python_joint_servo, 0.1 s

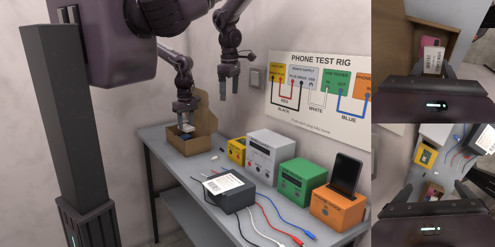R joints 117 30 -127 106 -62 16 -118, 468 -144 296, 0 0 -100, -98 -18 0, 110. L joints 84 20 -119 88 -59 -5 -125, 451 82 119, 0 0 -100, -97 24 0, 47. Torso joints 940. Base. Camera -369 -681 546, 69 64 -35, 67 -74 -5
right.servo_j([2.041, 0.527, -2.211, 1.856, -1.084, 0.279, -2.051])
right.gripper.move(0.110)
left.servo_j([1.472, 0.343, -2.075, 1.544, -1.031, -0.080, -2.178])
left.gripper.move(0.047)
torso.move(0.940)
base.move(0.000, 0.000, 0.000)

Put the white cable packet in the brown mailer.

right.servo_j([2.040, 0.525, -2.211, 1.855, -1.084, 0.279, -2.051])
left.servo_j([1.470, 0.277, -2.083, 1.495, -1.018, -0.053, -2.268])
left.gripper.move(0.035)
